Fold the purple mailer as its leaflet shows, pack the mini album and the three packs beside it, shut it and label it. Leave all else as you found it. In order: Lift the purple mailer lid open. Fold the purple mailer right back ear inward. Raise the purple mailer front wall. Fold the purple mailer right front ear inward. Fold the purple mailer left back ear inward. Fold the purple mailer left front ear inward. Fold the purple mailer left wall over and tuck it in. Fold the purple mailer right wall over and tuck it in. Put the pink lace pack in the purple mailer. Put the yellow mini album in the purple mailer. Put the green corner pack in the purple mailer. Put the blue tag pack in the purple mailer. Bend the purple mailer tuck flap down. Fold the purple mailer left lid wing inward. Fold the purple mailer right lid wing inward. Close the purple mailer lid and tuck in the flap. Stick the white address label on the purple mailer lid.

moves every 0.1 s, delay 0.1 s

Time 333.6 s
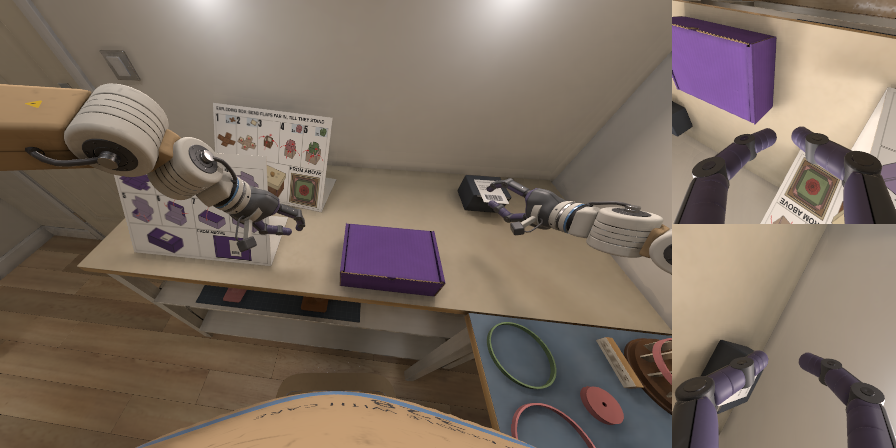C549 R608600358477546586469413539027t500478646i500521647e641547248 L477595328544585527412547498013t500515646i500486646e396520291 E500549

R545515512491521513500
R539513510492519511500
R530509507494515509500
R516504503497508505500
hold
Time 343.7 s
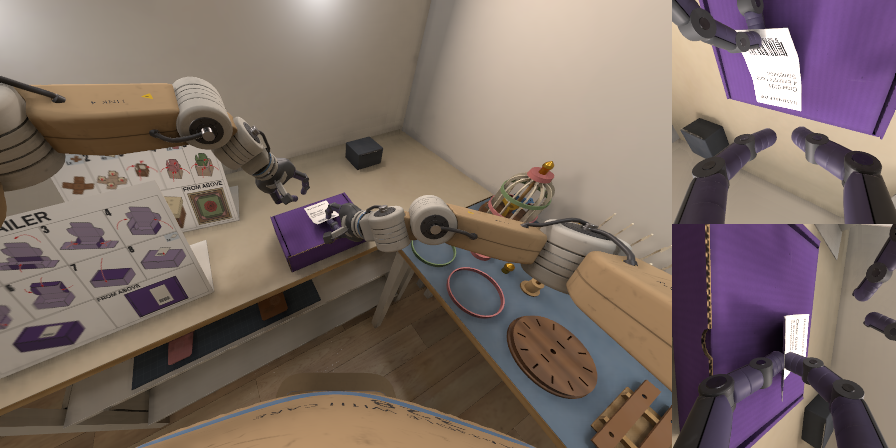C549 R497615351453563562469423555000t500494645i500506646e587570293 L480605366529586543421547460013t500515646i500486646e420529301 E500549

L521522509
L515518504
L510516501
L508516500
L508517500
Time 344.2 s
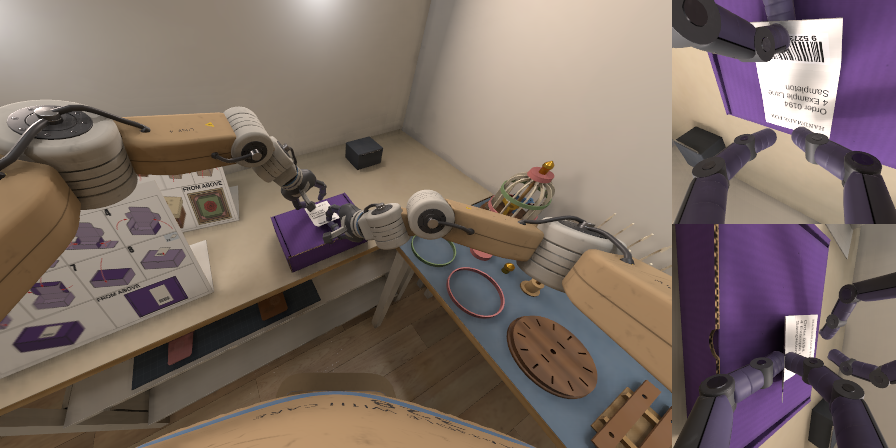C549 R497615351453564561469423556000t500494645i500506646e586570293 L487615369529586543421547460013t500515646i500486646e430537302 E500549

L508515500
L506512499t500503501
L503508498500500500500t500508503
Lt500512505
Lt500514506
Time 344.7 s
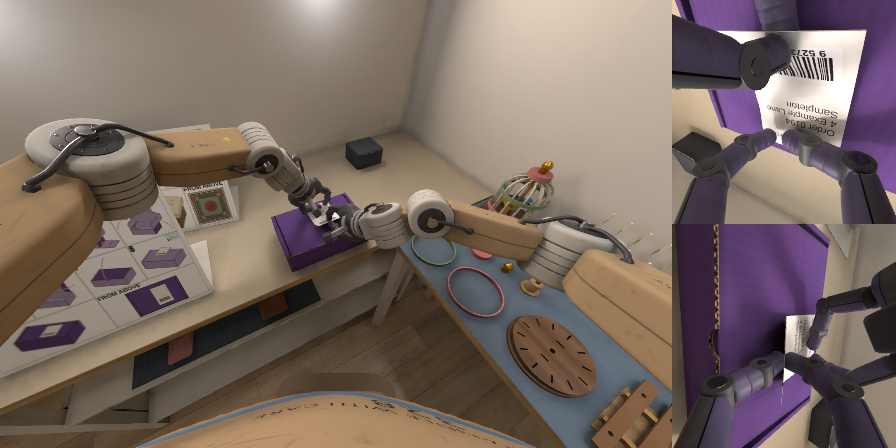C549 R498615351453564561469423556000t500494645i500506646e586570294 L489619370529585544421547460004t500506641i500486646e433540303 E500549

Rt500508496i500489495 Lt500516507
Rt500503499i500496499 Lt500517507
Rt500499500i500501500 L501507498t500519508
Rt500497500i500503500 Lt500520508
R500498498t500495500i500505500 Lt500522508
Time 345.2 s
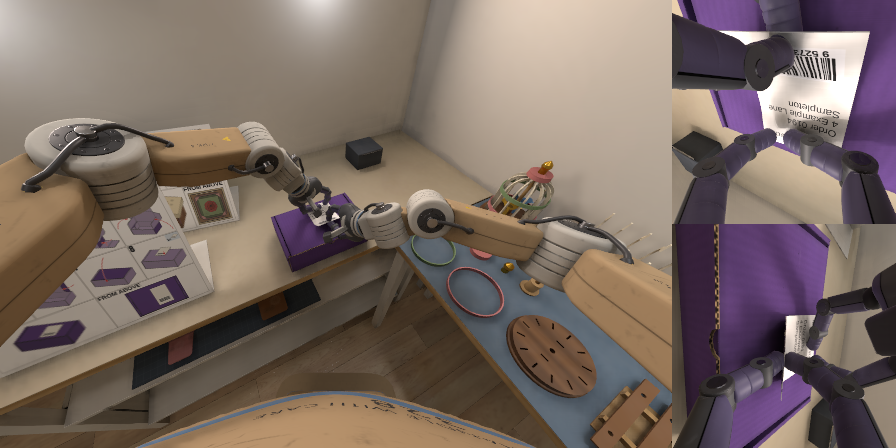C549 R497615351453564561469423556000t500493646i500507646e586570294 L489618371529585544421548460006t500508643i500486646e433540303 E500549

R502499496t500493500i500506500 Lt500523508
R503499493t500493500 Lt500524508
R505499491 Lt500526508
R506499488t500497499 Lt500527508
R506498488 Lt500528508
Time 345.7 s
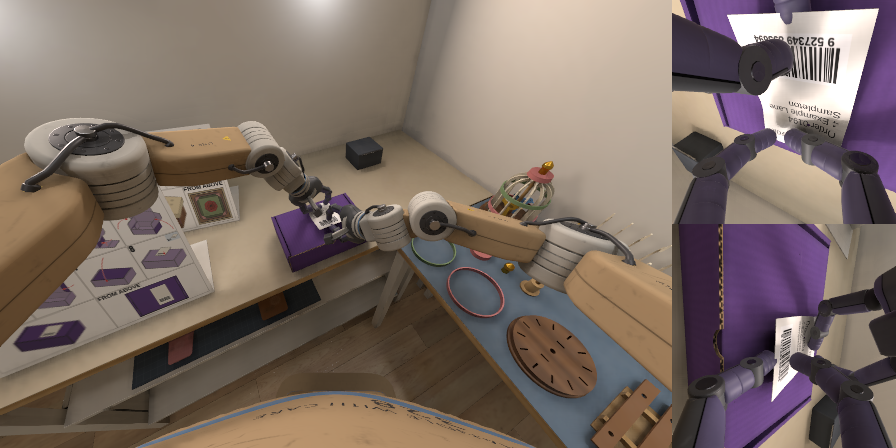C549 R499615349453563562469423556012t500484646i500513646e588571293 L490618370529585544422548460007t500509644i500486646e433539303 E500549

R505499487t500499499 Lt500528507
R505499488t500500499 Lt500529507
R505499488t500501499
R504499492 Lt500528507
Rt500501500
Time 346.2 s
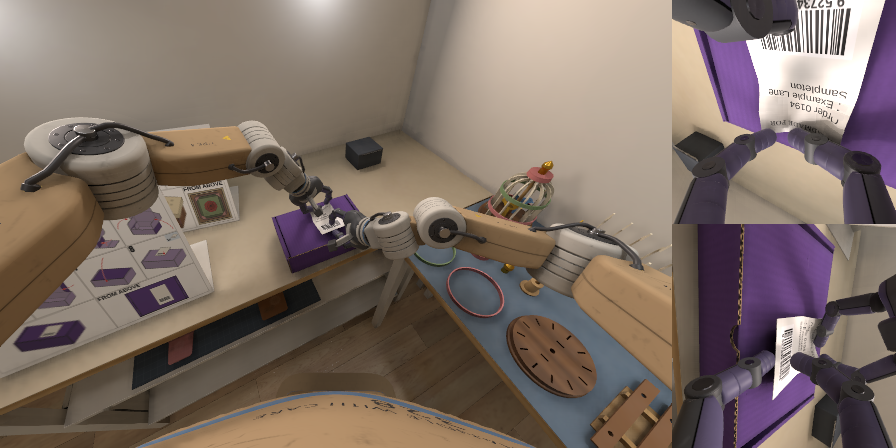C549 R500615345453563561469423556012t500485645i500513647e591572292 L490618371529585544422548460010t500512644i500486646e433539303 E500549

Rt500501501 Lt500528507
hold
Lt500529506
Rt500501500
hold
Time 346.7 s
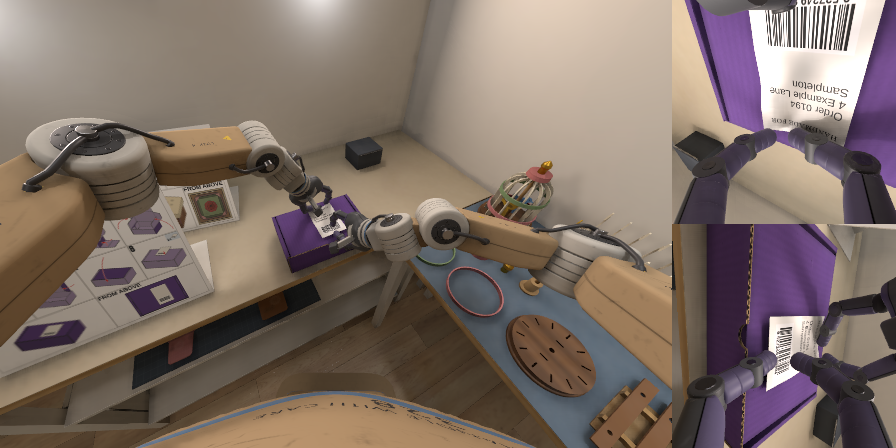C549 R501615345453564561469423556011t500486646i500513647e591572292 L490618371529585544422548461010t500512644i500486646e433539303 E500549

R499499500
hold
hold
hold
R508495496t500488500i500512500 L497500496499501501500e500495499
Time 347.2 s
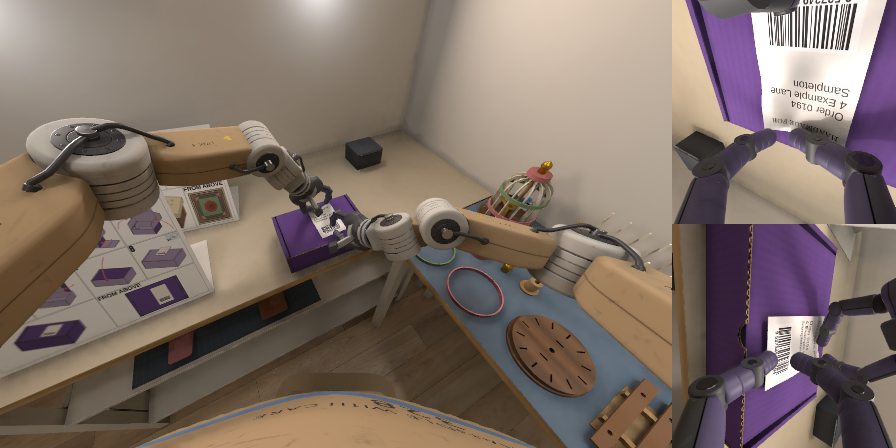C549 R501615345453564561469423556010t500486646i500513647e591572292 L490618371529585544422548461010t500512644i500486646e433539303 E500549

R517491495t500476500i500524500 L499491493499502501500
R523485503t500475500i500526500 L505492482t500526506
R527480514e519483500 L511498471t500519504
R529477521t500492500e519479501 L509509475t500510502
R532476525e519479500 L505516485t500506501
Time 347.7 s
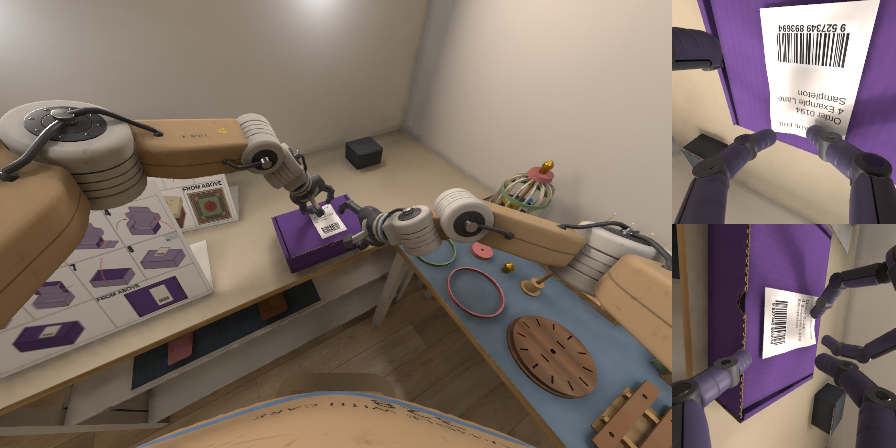C549 R513608349453563562469423556064t500459646i500540647e601566291 L493614364529585544420547462026t500528649i500486646e431535302 E500549

R528480523 L503517492t500503501
R522484519 L504513494t500504501
R513490511 L504504495t500506502
R505495504 L505497493t500506503
L509495485
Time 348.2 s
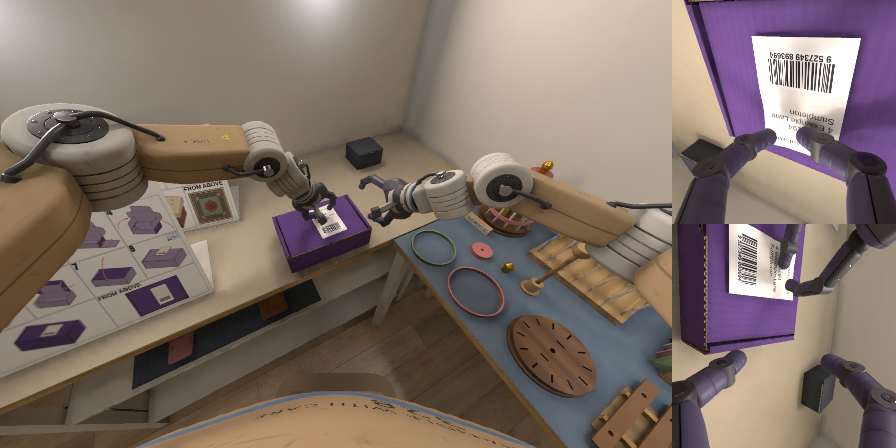C549 R522601357453564561469423556066t500458646i500541647e606560290 L493616362528585543420546462018t500520647i500486646e431535302 E500549

R500498498 L510498477t500503501
L507506480t500499500
L503512490
L501511496t500499500
L501507497t500502501
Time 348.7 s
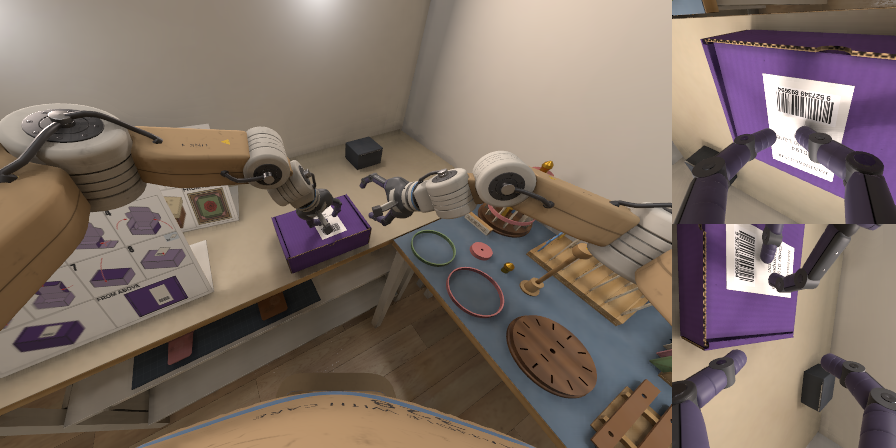C549 R522601357453564561469423556066t500458646i500541647e606560291 L496617356529585544420547461012t500513646i500486646e431536303 E500549

L502498497
L503491495t500506502
L506491487t500506502
L508495479t500502500e503495501
L506505482t500498499
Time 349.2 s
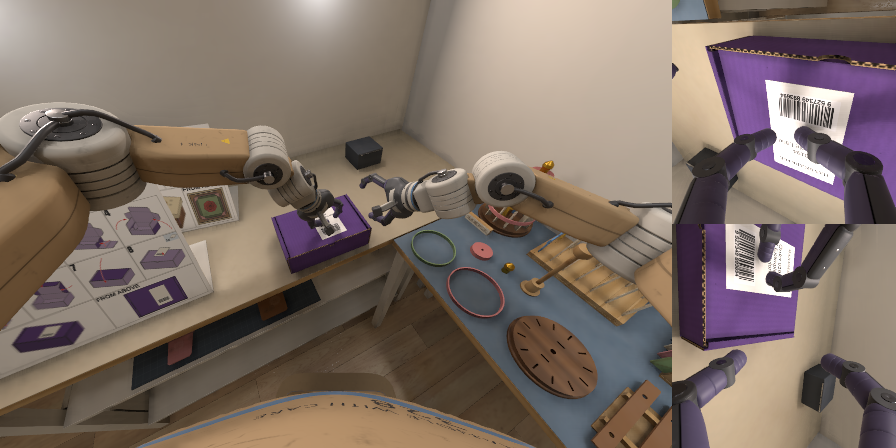C549 R522601357453564561469423556066t500458646i500541647e605560290 L498615352529585543420547461017t500518647i500486646e431534302 E500549

L503511491t500497499
L500509498
L500503499
L499490500
L497478500t500511502i500494500
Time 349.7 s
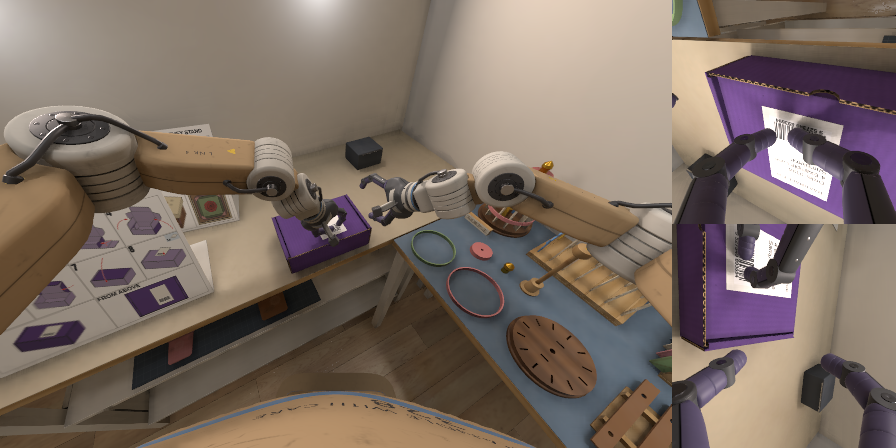C549 R522601357453564561469423556066t500458646i500541647e606560290 L500617349529585543420547461012t500514646i500486646e431535302 E500549

L487470498t500521500i500482500
L476469493t500526500i500474500
L465473489t500519500i500479500e464481494
L458477486e458483491
L455478485e456485488
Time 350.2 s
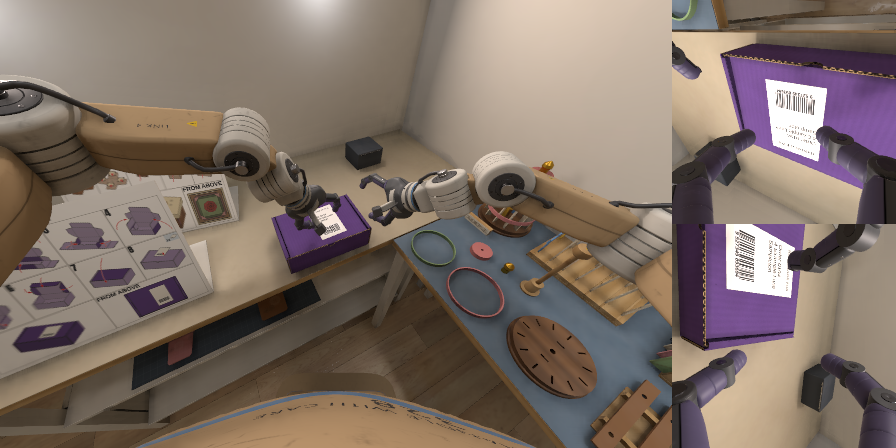C549 R522601357453564561469423556066t500458646i500541647e606560290 L487603345530585543421547462064t500541646i500461647e417526300 E500549

L455479485e456487485
L461482487e462489484
L469485489
L481491494
L493496497
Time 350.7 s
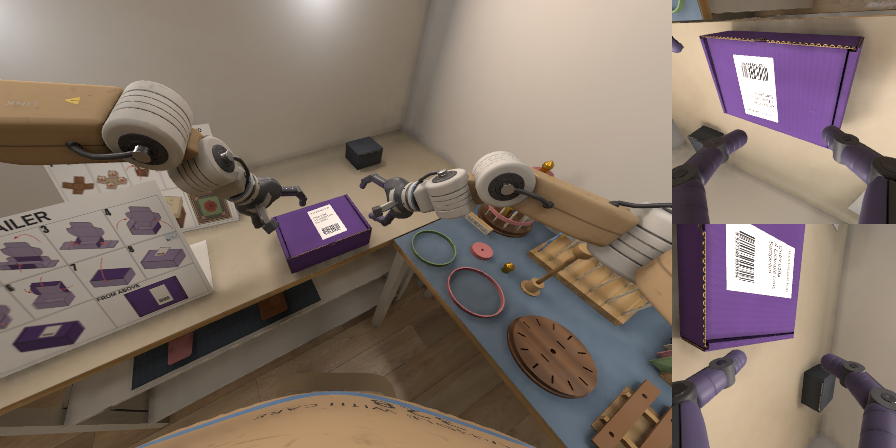C549 R522601357453564561469423556066t500458646i500541647e606560290 L469595340530585543421547462066t500542646i500459647e400521293 E500549

hold
L501499499500500500500
hold
hold
R500498498
L501499499
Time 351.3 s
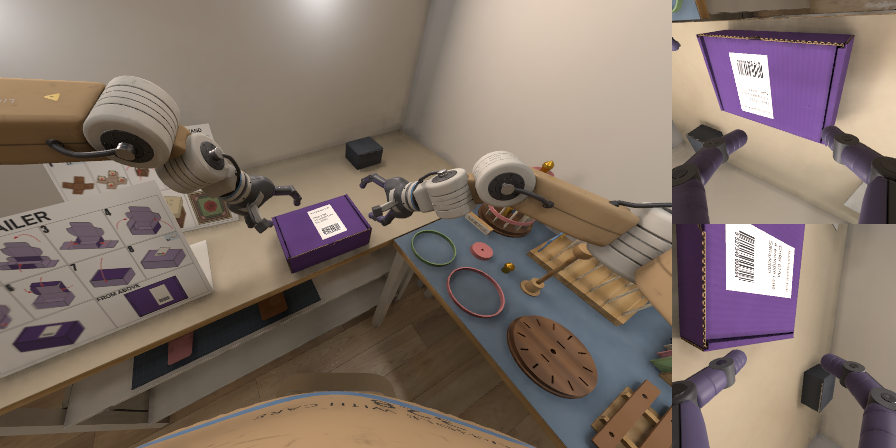C549 R522601357453564561469423556066t500458646i500541647e606560290 L469595340530585543421547462066t500542646i500459647e399521293 E500549

R501498498
hold
hold
L500498498
hold
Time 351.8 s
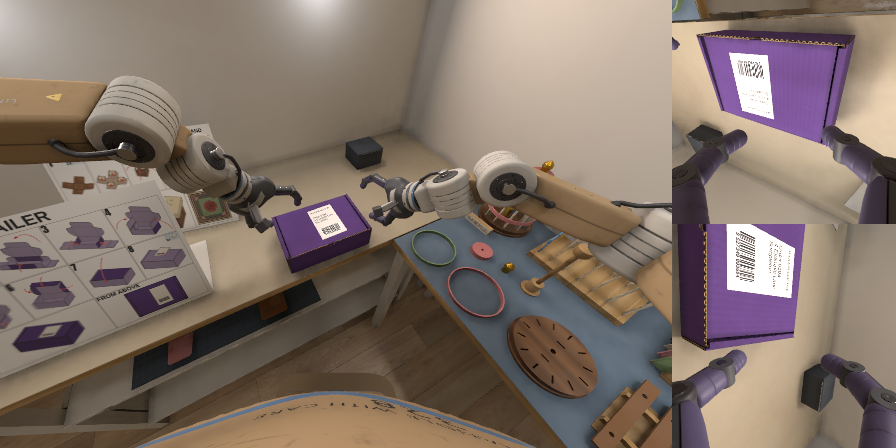C549 R523601357453564561469423556066t500458646i500541647e606560290 L470595340530585543421547462066t500542646i500459647e400521293 E500549

hold
L500499499
hold
hold
hold
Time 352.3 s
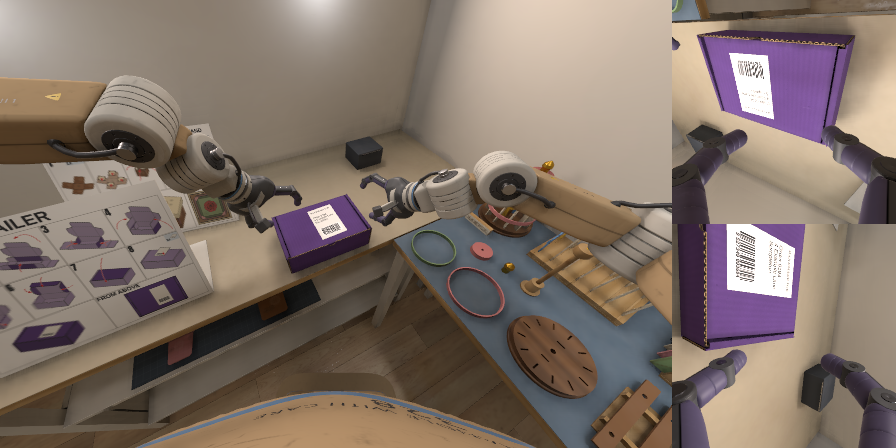C549 R523601357453564561469423556066t500458646i500541647e606560290 L470595340530585543421547462066t500542646i500459647e400521293 E500549

done
